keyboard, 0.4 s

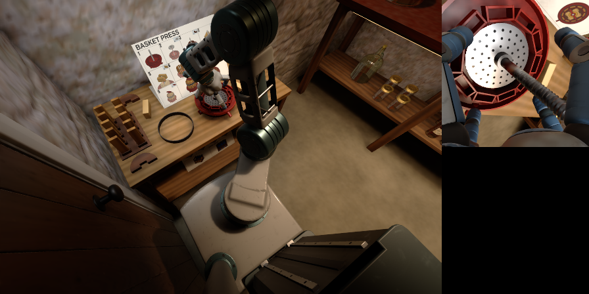R -27 623 637, 18 86 49, 87 -37 33, 109, tips 0 -78 158, 76 0 161, 0 50 157, -92 0 156. Base. Camera 738, 0 88 47, 100 0 0

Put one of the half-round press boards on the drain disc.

> a8 r1 s13 k1 z2 index -7 0 0 ring 8 0 1
